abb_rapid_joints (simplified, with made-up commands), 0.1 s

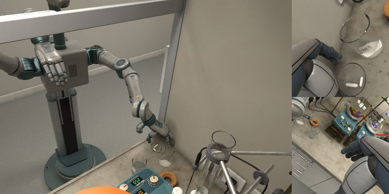R joints 151 44 74 91 -36 -105 69, 489 -141 1287, 0 0 -100, 98 18 0, 93, tips 15 -10 122, 21 103 119, 4 105 123, -13 105 119, -28 101 98. L joints 100 12 66 37 -77 -92 102, 750 225 945, -5 5 -100, -67 -75 -1, 81, tips 15 0 122, 24 -95 122, 6 -96 123, -9 -31 79, -18 -33 70. Torso joints 767. Camera 1311 -324 1784, -64 50 -59, 56 82 8
T_ROB_R: MoveAbsJ [150.8,44.5,73.9,91.3,-35.5,-104.7,68.9], v10, fine, tool0;
T_ROB_R: g_MoveTo 93.1;
T_ROB_R: Set_thumb [14.8,-9.7,122.0];
T_ROB_R: Set_index [21.3,103.4,119.1];
T_ROB_R: Set_middle [3.9,105.1,122.9];
T_ROB_R: Set_ring [-12.6,105.4,119.5];
T_ROB_R: Set_little [-28.4,101.5,98.4];
T_ROB_L: MoveAbsJ [99.5,12.5,66.2,37.0,-76.9,-91.9,101.8], v10, fine, tool0;
T_ROB_L: g_MoveTo 80.5;
T_ROB_L: Set_thumb [14.9,0.1,121.8];
T_ROB_L: Set_index [23.6,-95.1,121.7];
T_ROB_L: Set_middle [6.2,-95.8,123.1];
T_ROB_L: Set_ring [-8.8,-31.3,78.7];
T_ROB_L: Set_little [-18.4,-32.5,70.4];
Set_torso [767.0];

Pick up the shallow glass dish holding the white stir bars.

T_ROB_L: MoveAbsJ [99.5,12.3,66.2,36.7,-76.9,-91.8,101.6], v20, fine, tool0;
T_ROB_L: g_MoveTo 82.0;
T_ROB_L: Set_thumb [15.0,0.9,121.8];
T_ROB_L: Set_index [23.6,-95.6,121.4];
T_ROB_L: Set_middle [6.2,-96.6,123.0];
T_ROB_L: Set_ring [-8.9,-31.2,78.2];
T_ROB_L: Set_little [-18.1,-32.8,71.0];
